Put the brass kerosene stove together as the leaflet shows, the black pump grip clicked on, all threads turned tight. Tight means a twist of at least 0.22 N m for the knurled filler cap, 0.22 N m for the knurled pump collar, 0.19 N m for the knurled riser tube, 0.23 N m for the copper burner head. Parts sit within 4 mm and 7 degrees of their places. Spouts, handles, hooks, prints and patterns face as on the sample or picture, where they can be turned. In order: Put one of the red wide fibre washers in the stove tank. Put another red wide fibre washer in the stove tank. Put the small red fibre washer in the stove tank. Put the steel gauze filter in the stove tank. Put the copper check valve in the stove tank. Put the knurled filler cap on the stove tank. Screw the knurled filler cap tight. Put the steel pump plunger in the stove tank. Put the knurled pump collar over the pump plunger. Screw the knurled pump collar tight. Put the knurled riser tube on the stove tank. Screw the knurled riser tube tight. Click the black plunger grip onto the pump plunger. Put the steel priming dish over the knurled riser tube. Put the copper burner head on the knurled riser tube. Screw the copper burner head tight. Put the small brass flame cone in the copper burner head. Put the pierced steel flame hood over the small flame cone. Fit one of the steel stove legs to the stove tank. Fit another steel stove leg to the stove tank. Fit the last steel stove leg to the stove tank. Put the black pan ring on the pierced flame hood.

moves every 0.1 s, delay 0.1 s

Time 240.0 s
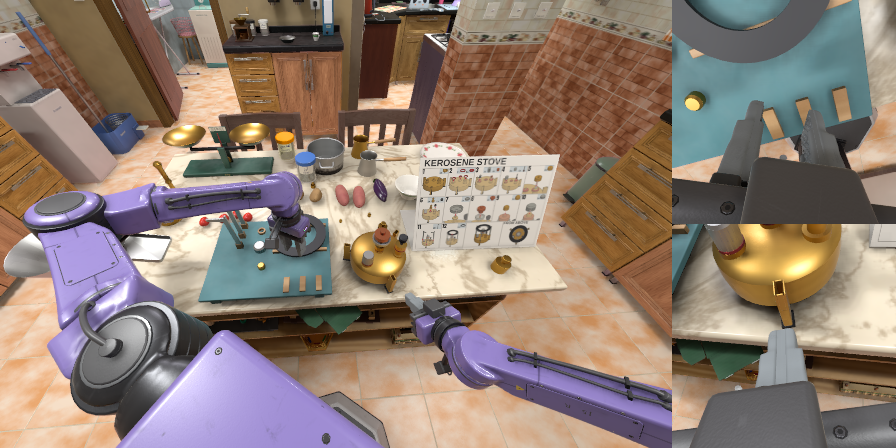C549 R548648317473557578595500532000e622575233 L469640349501600500590499456034e396572315 E531549

L431519501500500501497
L440525501
L451531501
L467531501
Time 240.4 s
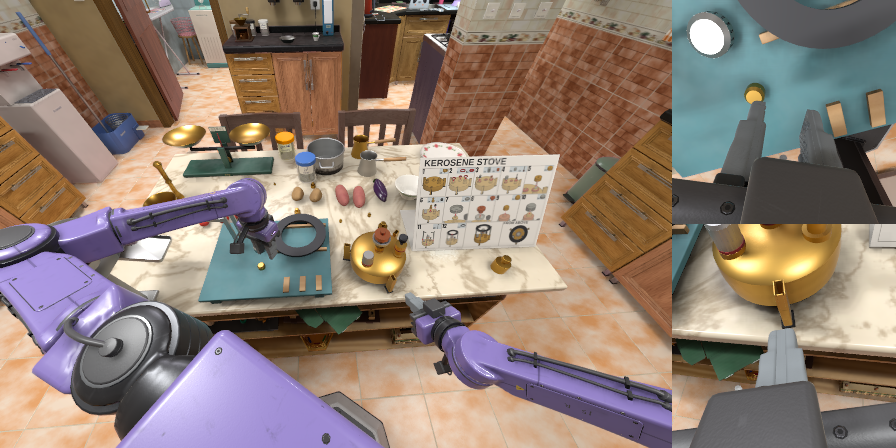C549 R548648317473557578595500532000e622575233 L449646350500600500590500456031e386575299 E531549

L481528500
L491519500
hold
hold
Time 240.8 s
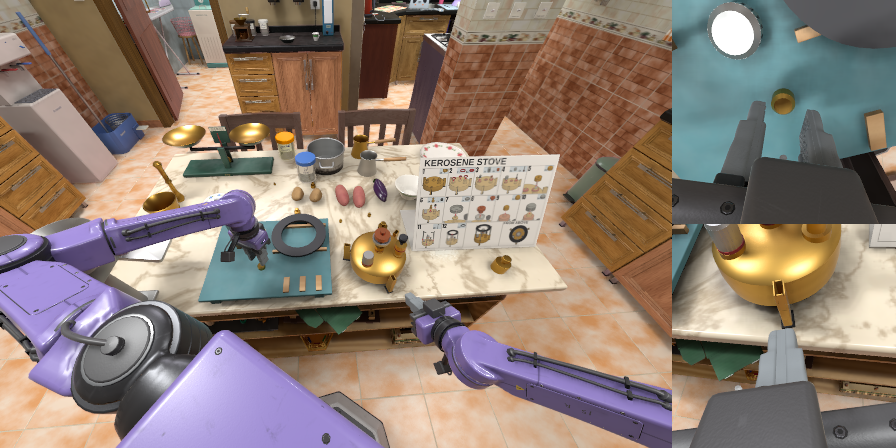C549 R548648317473557578595500532000e622575233 L443654350500600500590500456031e384575295 E531549

hold
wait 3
L501499499
hold
hold
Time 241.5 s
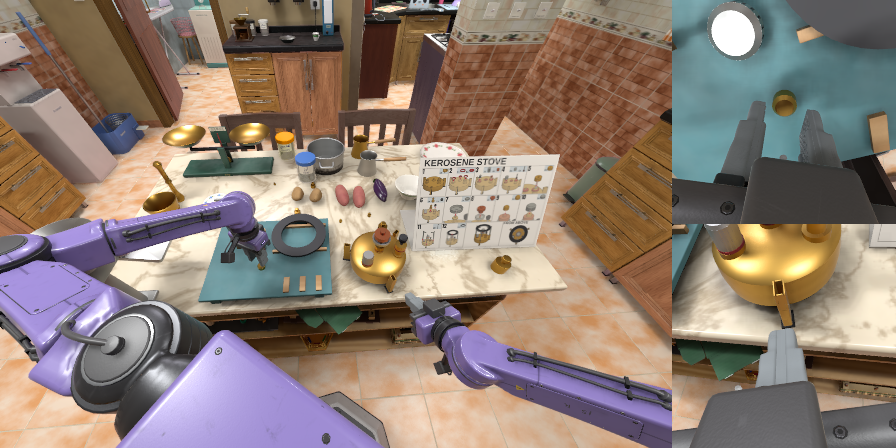C549 R548648317473557578595500532000e622575233 L443654350500600500590500456031e384575295 E531549

L500499499
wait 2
L500509499
L500519499
L500526499
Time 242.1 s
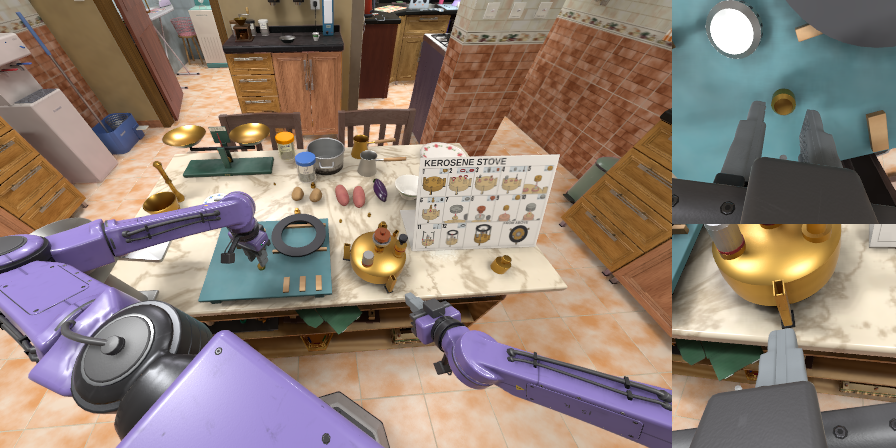C549 R548648317473557578595500532000e622575233 L443655349500600500590500456031e384575295 E531549

L500526500
L500519500
L500512500
hold
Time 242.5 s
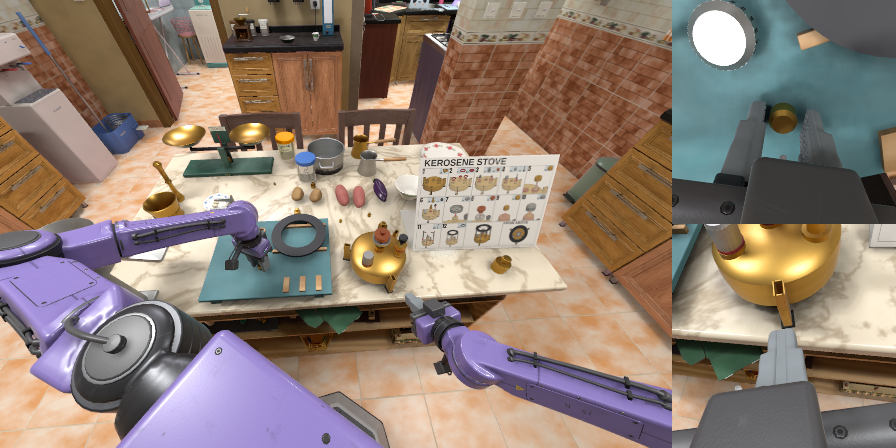C549 R548648317474557577595500532000e622575233 L443662349500600500590500456031e385575297 E531549

hold
hold
L500500500500500500488
hold
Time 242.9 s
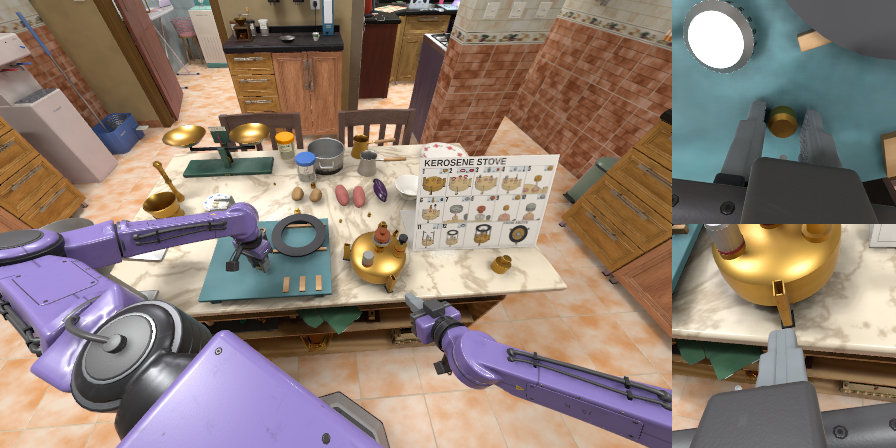C549 R548648317473557578595500532000e622575233 L443663349500600500590500456028e385575298 E531549

L500500500500500500495
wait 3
L500491500
L502482500
L512472501
L525467502
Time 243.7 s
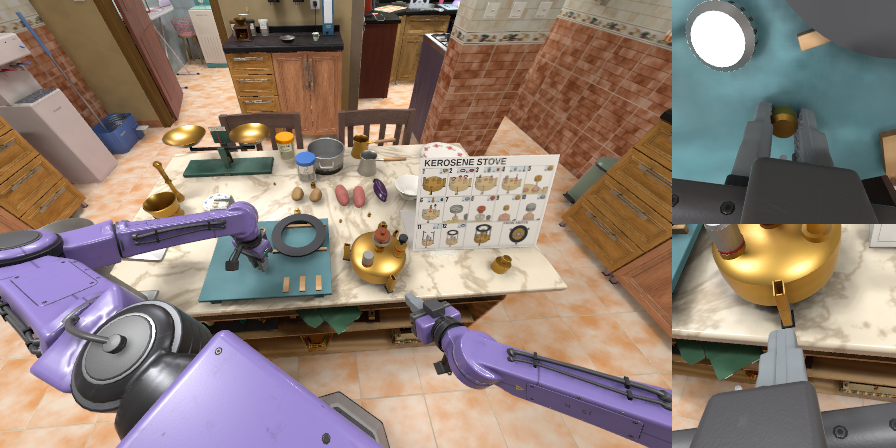C549 R548648317473557577595500532000e622575233 L443661349500600500590500456021e385575297 E531549

L541467504
L554469505
L563471507
L568473507
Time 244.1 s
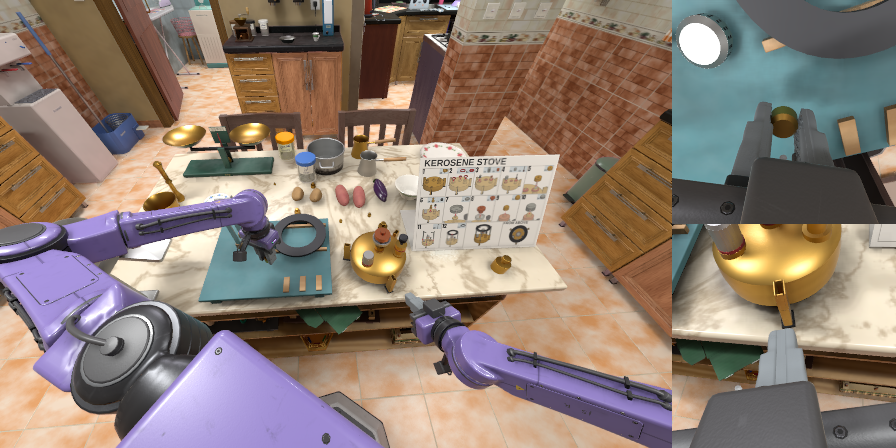C549 R548648318474557578595500532000e622575233 L452652350500600500590500456021e387575302 E531549

L571473507
L572474506e546489550
L572474506e550491547
L572474507e554490543
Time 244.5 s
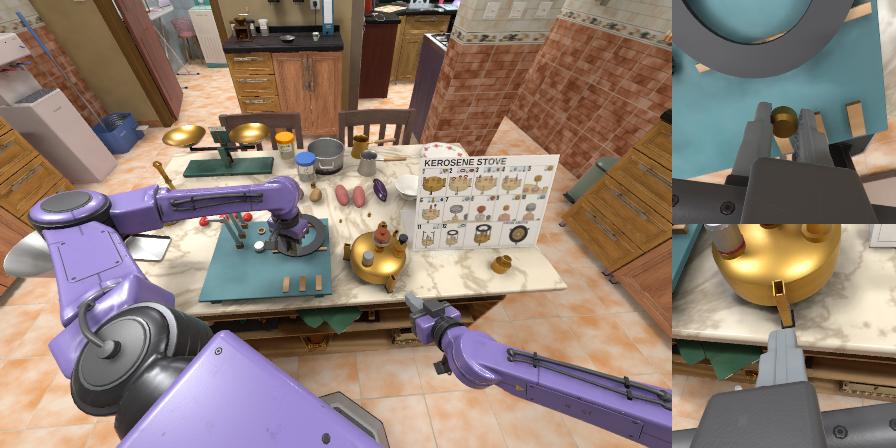C549 R548648317474557578595500532000e622575233 L472644352499600500590501456021e399572317 E531549

L573474507
L573475507
L573474506
L572474506
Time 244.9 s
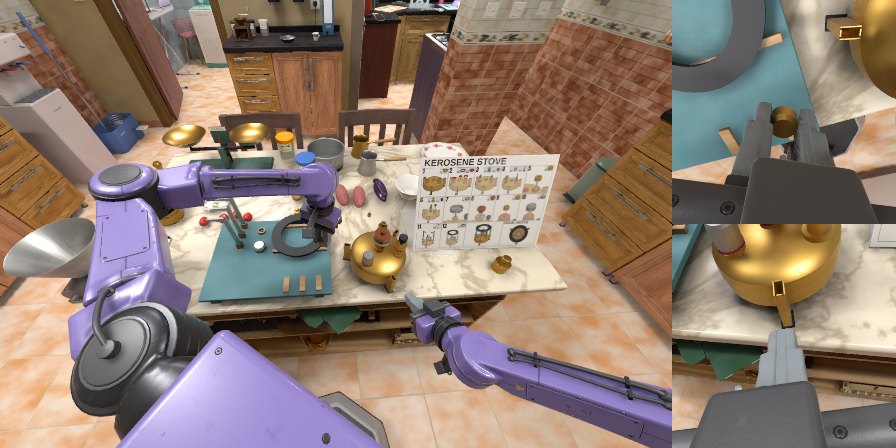C549 R548648317474557578595500532000e622574233 L494636355499600500590501456021e415568330 E531549

L572474506e565486520
L571475507e565488515
L567479506e564493511
L561485506
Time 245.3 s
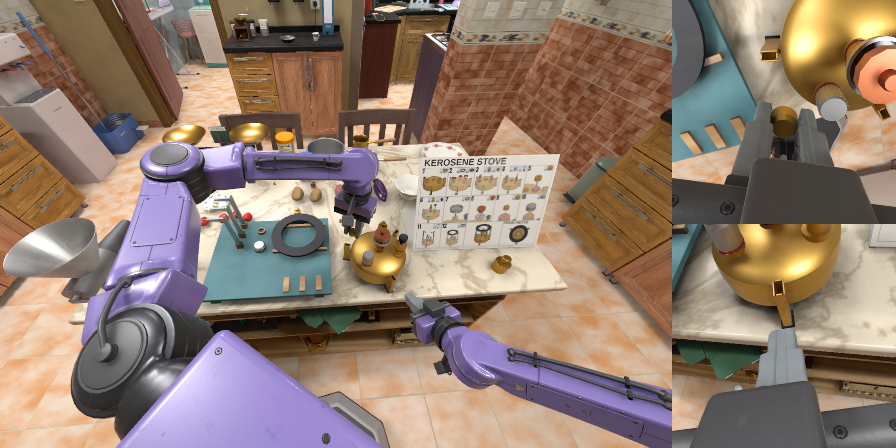C549 R548648317474557578595500532000e622574233 L515628357499600500590501456021e435563337 E531549

L547494504
L533502503
L519505502
hold
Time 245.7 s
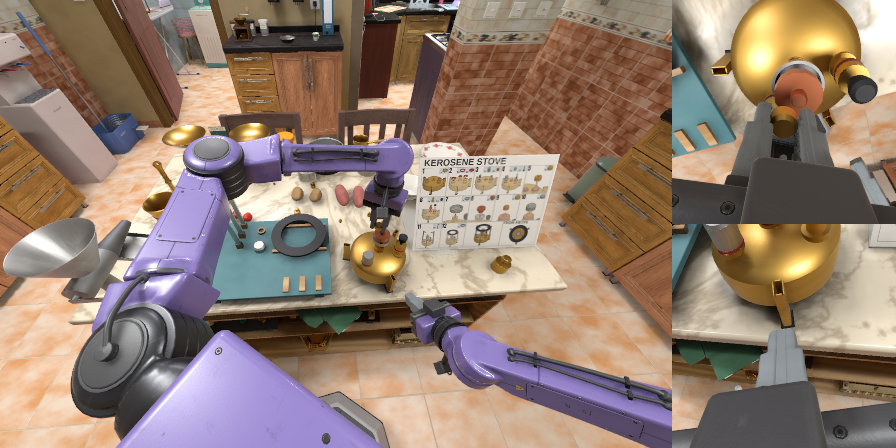C549 R548648317474557578595500532000e621575233 L530625358499600500590501456021e450562338 E531549

hold
hold
hold
L500501500
L500503500
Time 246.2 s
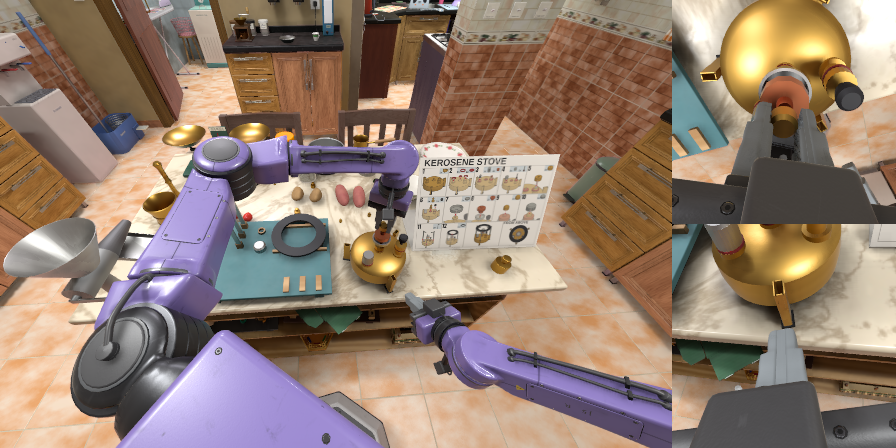C549 R548648317473557578595500532000e622575233 L534626358500600500590500456021e453562338 E531549

L501505500
L501506500
L501507500
L500507500
